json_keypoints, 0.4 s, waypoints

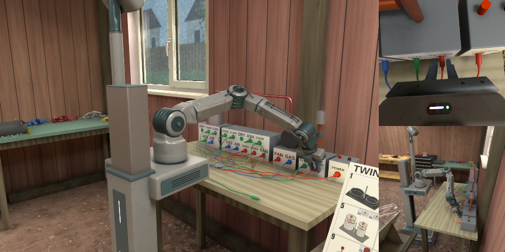R 595 -419 46, 49 -7 -87, -12 -99 1, 22. Base. Camera -767 -889 522, 72 67 -19, 68 -73 -2
{"arm": {"points": [536.6, -410.7, 150.2, 598.0, -398.1, 45.7, 592.9, -439.8, 46.2]}, "base": [0.0, 0.0, 0.000]}

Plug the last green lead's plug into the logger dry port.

{"arm": {"points": [531.5, -410.3, 154.2, 593.0, -395.5, 49.6, 587.5, -441.2, 50.0]}, "base": [-0.2, 0.0, -0.001]}
